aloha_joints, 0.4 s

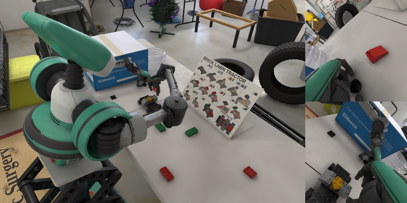R joints 93 8 -83 65 96 -58 -36, 589 125 837, 7 -2 -100, 7 100 -1, 30, tips 15 16 124, 15 78 126, 6 43 74, -10 41 64, -22 40 58. L joints 61 50 -52 76 57 -51 13, 673 323 736, 0 0 -100, -99 13 0, 29, tips 16 -17 107, 16 -78 107, 6 -43 74, -10 -40 66, -22 -39 60. Torso joints 173. Base. Camera -144 -707 1629, 52 60 -62, 76 -65 1
[1.073, 0.871, -0.909, 1.332, 0.989, -0.891, 0.235, 0.30, 0.016, -0.017, 0.107, 0.016, -0.078, 0.107, 0.006, -0.043, 0.074, -0.010, -0.040, 0.066, -0.022, -0.039, 0.060, 1.631, 0.139, -1.457, 1.132, 1.671, -1.008, -0.624, 0.31, 0.015, 0.016, 0.124, 0.015, 0.078, 0.126, 0.006, 0.043, 0.074, -0.010, 0.041, 0.064, -0.022, 0.040, 0.058, 0.173, 0.000, 0.000, 0.000]

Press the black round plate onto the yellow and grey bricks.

[1.073, 0.871, -0.909, 1.331, 0.989, -0.892, 0.235, 0.26, 0.016, -0.020, 0.107, 0.016, -0.073, 0.108, 0.006, -0.043, 0.074, -0.010, -0.040, 0.066, -0.021, -0.039, 0.060, 1.634, 0.138, -1.455, 1.131, 1.671, -1.012, -0.623, 0.31, 0.016, 0.016, 0.124, 0.015, 0.078, 0.126, 0.006, 0.043, 0.073, -0.010, 0.040, 0.066, -0.021, 0.039, 0.059, 0.173, 0.000, 0.000, 0.000]
